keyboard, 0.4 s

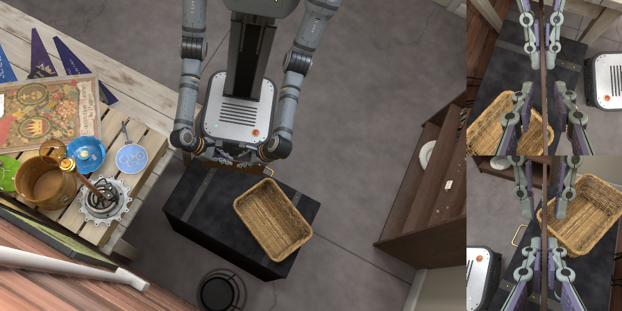R 71 1459 491, 74 66 -12, -16 0 -99, 5. L 126 1437 483, -47 88 8, 16 0 99, 26. Camera 2359, 6 94 33, 100 -6 0

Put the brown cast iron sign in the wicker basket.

R> x4 L> a10 f18 w2
